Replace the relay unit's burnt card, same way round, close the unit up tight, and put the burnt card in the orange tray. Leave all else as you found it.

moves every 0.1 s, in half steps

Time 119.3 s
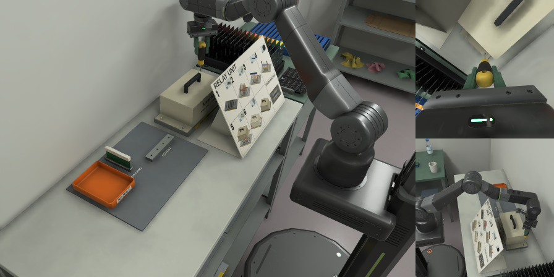C542 R505687585500600500405500470031e554603510

R499494498500586500500
R499496498500602500500
R499496498500604500500
R499498496502604499500
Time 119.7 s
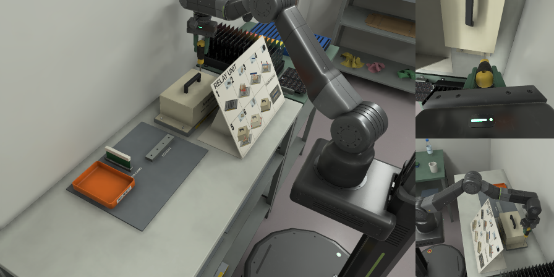C542 R505687585500600500405500530031e554603511

R499498498502606499500
R499498498500606500500
R500498500500604500500
R500498500500604500500
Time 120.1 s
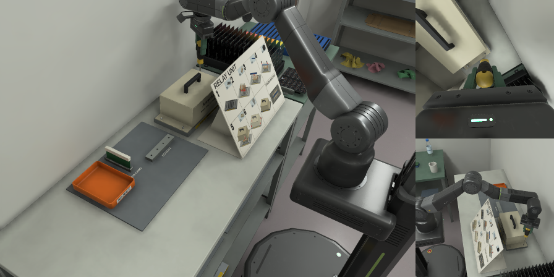C542 R504687585500600500462500592031e554603511

R499498498500606500500
R502498499500606500500
R502498499499606498500
R502498499500606500500
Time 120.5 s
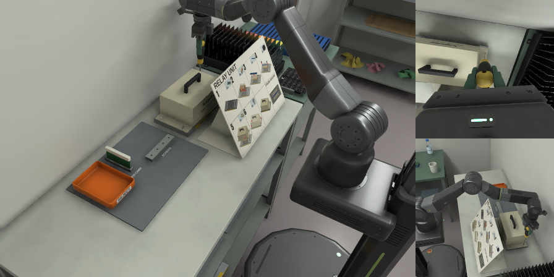C542 R504687586500600500539500592031e554604511

R502498499500604500500
R502496499500604500500
R502496499500606500500
R503498497502606499500
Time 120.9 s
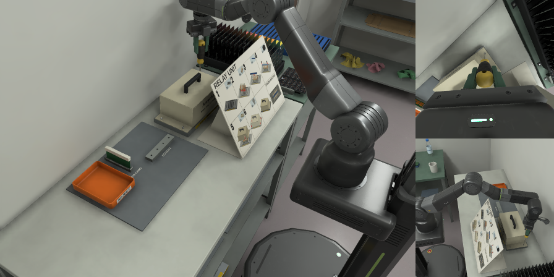C542 R505687586500600500588500547031e554604511

R503498497502606499500
R503498497500604500500
R504496499500604500500
R503498497500606500500
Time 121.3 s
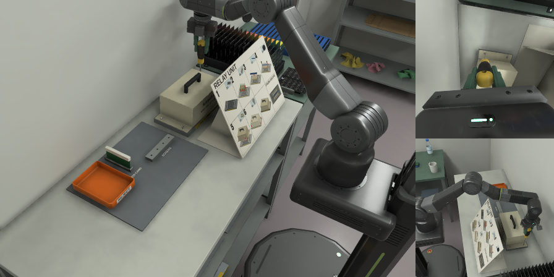C542 R505687586500600500596500471031e554603511

R503498497500606500500
R502498495500606500500
R502498495502598499500
R500500496502562499500
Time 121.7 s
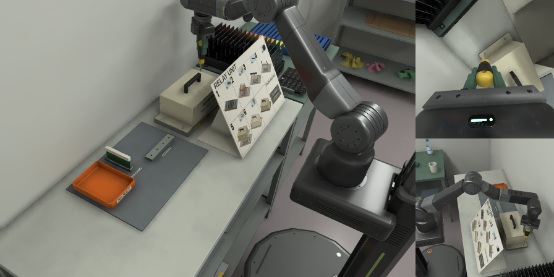C542 R506687586500600500540500408031e554603511

R501502497
R502504499
R501504497500500500500
R501502497
